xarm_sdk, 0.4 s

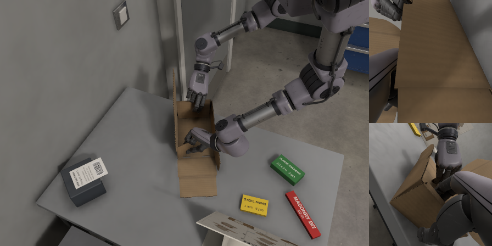R 244 -136 45, 34 14 -93, 19 96 21, 42, tips 15 21 124, 23 78 125, 5 78 125, -11 40 66, -27 38 60. L 318 53 24, 69 0 -73, -12 99 -12, 0, tips 11 -39 124, 21 -51 125, 5 -50 124, -12 -43 55, -28 -41 51. Base. Camera 424 706 1012, -9 -62 -78, -98 21 -5
right.set_servo_cartesian([244.3, -136.3, 44.8, 167.1, 17.8, 165.1])
right.set_gripper_position(368)
right.move_thumb(15.4, 21.4, 124.0)
right.move_index(23.3, 78.2, 125.5)
right.move_middle(5.0, 77.6, 125.3)
right.move_ring(-11.3, 39.7, 65.8)
right.move_little(-27.1, 37.9, 59.8)
left.set_servo_cartesian([318.5, 52.8, 23.5, -170.7, 42.6, -166.6])
left.set_gripper_position(0)
left.move_thumb(10.6, -39.1, 123.5)
left.move_index(20.8, -51.2, 125.2)
left.move_middle(5.0, -50.5, 124.2)
left.move_ring(-11.8, -43.4, 55.0)
left.move_little(-27.8, -40.6, 50.6)
base.move(0.0, 0.0, 0.0)

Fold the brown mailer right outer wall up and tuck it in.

right.set_servo_cartesian([249.6, -133.8, 40.3, 166.0, 22.3, 165.6])
right.set_gripper_position(336)
right.move_thumb(14.5, 25.8, 125.0)
right.move_index(23.2, 78.3, 125.4)
right.move_middle(5.0, 78.6, 125.2)
right.move_ring(-11.4, 40.3, 65.9)
right.move_little(-27.1, 37.9, 59.9)
left.set_servo_cartesian([316.8, 52.4, 8.5, -170.9, 41.5, -167.1])
left.set_gripper_position(4)
left.move_thumb(20.6, -75.9, 103.9)
left.move_index(18.9, -33.0, 116.3)
left.move_middle(5.0, -34.6, 114.3)
left.move_ring(-11.6, -42.5, 56.1)
left.move_little(-27.6, -40.6, 50.5)
base.move(0.0, 0.1, 0.0)
